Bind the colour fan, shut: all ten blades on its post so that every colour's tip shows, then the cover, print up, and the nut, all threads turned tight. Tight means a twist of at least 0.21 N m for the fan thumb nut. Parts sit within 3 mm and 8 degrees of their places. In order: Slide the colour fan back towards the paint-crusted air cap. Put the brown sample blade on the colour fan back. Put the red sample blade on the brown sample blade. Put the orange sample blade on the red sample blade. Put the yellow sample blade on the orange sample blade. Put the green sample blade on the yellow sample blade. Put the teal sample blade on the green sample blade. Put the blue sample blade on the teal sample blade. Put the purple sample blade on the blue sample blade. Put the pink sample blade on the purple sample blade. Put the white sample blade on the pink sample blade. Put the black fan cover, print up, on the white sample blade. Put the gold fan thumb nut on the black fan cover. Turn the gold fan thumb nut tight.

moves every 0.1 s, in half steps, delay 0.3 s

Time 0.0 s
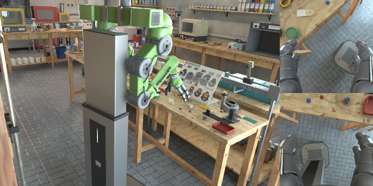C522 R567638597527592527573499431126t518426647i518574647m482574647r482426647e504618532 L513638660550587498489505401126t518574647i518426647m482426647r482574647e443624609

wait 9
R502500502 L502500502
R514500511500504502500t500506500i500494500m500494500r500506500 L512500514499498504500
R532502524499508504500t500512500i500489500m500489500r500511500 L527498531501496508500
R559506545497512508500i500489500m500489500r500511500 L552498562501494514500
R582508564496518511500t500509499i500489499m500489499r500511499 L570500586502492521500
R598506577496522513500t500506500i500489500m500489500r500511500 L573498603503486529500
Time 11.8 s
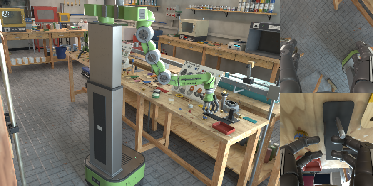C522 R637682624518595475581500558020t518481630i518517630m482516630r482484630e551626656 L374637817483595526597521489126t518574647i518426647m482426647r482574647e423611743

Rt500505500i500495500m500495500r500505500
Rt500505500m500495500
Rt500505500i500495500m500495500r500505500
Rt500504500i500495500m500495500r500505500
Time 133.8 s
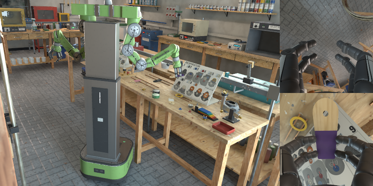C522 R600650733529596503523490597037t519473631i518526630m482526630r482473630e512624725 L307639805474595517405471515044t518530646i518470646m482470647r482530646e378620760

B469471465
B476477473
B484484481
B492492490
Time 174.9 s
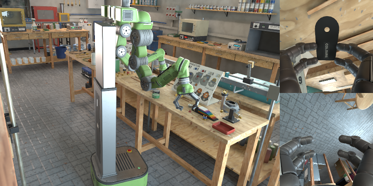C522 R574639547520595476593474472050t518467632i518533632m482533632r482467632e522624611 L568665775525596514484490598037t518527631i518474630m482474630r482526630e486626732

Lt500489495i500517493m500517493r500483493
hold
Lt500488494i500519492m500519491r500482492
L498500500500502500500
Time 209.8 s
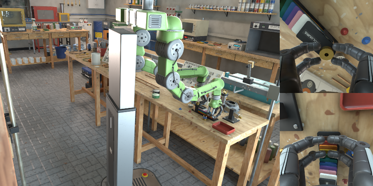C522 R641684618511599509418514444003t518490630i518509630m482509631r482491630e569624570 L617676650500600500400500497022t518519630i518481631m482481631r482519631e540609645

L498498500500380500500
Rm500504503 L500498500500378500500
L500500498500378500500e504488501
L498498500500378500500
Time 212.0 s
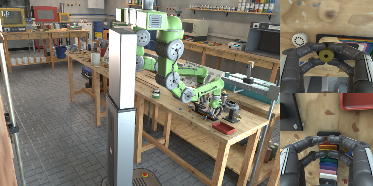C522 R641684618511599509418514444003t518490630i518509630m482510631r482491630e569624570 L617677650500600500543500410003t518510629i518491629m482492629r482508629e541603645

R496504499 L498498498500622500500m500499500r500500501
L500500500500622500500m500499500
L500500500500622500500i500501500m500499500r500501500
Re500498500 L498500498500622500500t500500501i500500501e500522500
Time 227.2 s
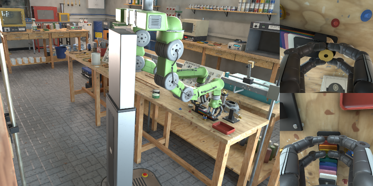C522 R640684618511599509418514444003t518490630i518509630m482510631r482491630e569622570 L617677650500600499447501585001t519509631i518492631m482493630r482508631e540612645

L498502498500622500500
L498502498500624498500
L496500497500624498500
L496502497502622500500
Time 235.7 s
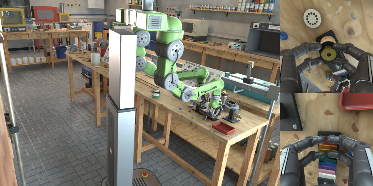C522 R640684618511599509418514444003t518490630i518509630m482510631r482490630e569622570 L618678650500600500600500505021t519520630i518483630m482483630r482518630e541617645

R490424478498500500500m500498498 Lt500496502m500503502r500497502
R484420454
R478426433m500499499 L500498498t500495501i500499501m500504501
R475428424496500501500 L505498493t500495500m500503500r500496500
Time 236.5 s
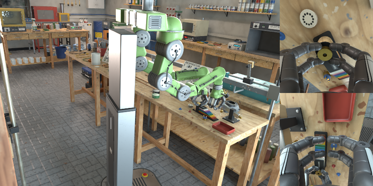C522 R635658601512599507419514444003t518490630i518509630m482510631r482490630e561617562 L621677650500600500600500506012t519512631i518483631m482489631r482511630e544616645

R489472470 L527498474500496498500t500499500i500502500m500501500r500499500
R494486487 L520498481
L512498488500498500500
Li500500499
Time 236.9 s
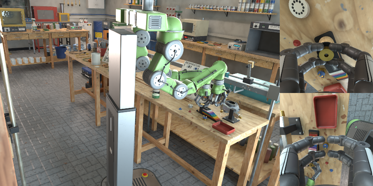C522 R631648590512599506419513443003t518490630i518509630m482510631r482490630e557613558 L627677644500600500600500509009t519512629i518487630m482492629r482509629e550613643

Lt500501500i500499500m500499500r500501500
Lt500502500i500498500r500502500
Lt500503500i500498500m500498500r500503500
Lt500503500i500497500m500497500r500503500
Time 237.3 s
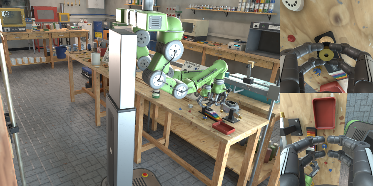C522 R631648590512599505419513443003t518490630i518509630m482510631r482490630e557612558 L629677643500600500600500510010t519512630i518486630m482491629r482509629e551612643

Lt500506500i500495500m500491500r500509500
Lt500504501m500491501r500508501
hold
Li500499501
Lt500501500
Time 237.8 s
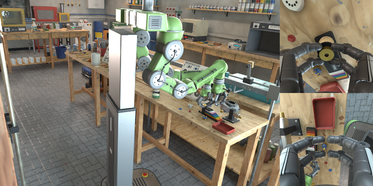C522 R631648590512599505419512443003t518490630i518509630m482510631r482490630e557612558 L629677643500600500600500509020t519518630i518482630m482484629r482516629e551612643

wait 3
Rt500496500i500505500m500504500r500496500 L498482500t500503500i500496500m500496501r500504501
Rt500490500i500510500m500510499r500491500 L498464500500498498500t500502500i500497500m500497501r500503501
Rt500485501i500515500m500515500r500485500 L492450499499494496500t500508501i500492500m500492501r500508501
Rt500485501i500515500m500515500r500485500 L486446498497488491500t500511501i500488501m500488501r500512501
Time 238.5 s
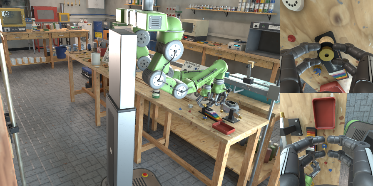C522 R631648590512599505419512443003t518490630i518509630m482510631r482490630e557612558 L629677643500600500600500510023t519520631i518481631m482481630r482519630e551612643

L482452497497480485500t500514506i500486506m500485506r500515506
Rm500506500 L479462494495474483500t500509505i500489506m500489506r500511506
L477468494493470481500
L477468494493470481500
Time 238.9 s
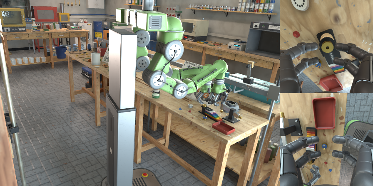C522 R631648590512599505419512443034t518474631i518524631m482524631r482476630e557612558 L627667642505600499599495516041t519529632i518472631m482472632r482528631e545612643

Rt500500499 L477468494495470481500
L479468492495472481500
L481472492495476483500
L485478495496482487500t500501501
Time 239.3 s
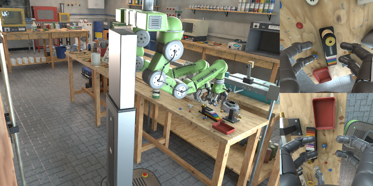C522 R631648590512599505419512443040t518471631i518528631m482528631r482472630e557612558 L623660641520598498591482537056t519536636i518463637m482463637r482537637e533614643

L490488498497490493500
hold
hold
L498500500500500500500
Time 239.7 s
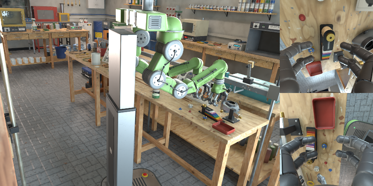C522 R631648590512599505419512443040t518472630i518528631m482528631r482472630e557612558 L620654640532595499581473552057t519536637i518463637m482463637r482537637e526616642

hold
hold
L498498500
hold
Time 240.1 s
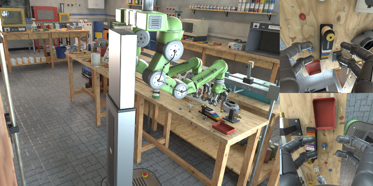C522 R631648590512599505419512443040t518472630i518528631m482528631r482472630e557612558 L620654640532595499581474552057t519537637i518463637m482463637r482537637e526616642

hold
hold
hold
hold
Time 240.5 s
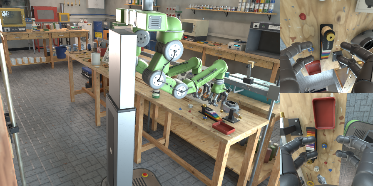C522 R631648590512599505419513443040t518472630i518528631m482528631r482472630e557612558 L620654640532595499581473552057t519537637i518463637m482463637r482537637e526616642

hold
hold
hold
hold
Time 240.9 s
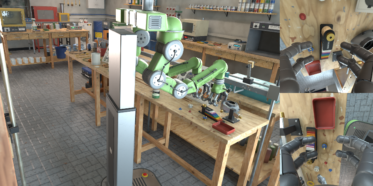C522 R631648590512599505419512443040t518472630i518528631m482528631r482472630e557612558 L620654640532595499581473552057t519537637i518463637m482463637r482537637e526616642

hold
hold
hold
hold
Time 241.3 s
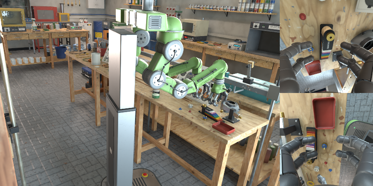C522 R631648590512599505419512443040t518472630i518528631m482528631r482472630e557612558 L620654640532595499581473552057t519537637i518463637m482463637r482537637e526616642

done
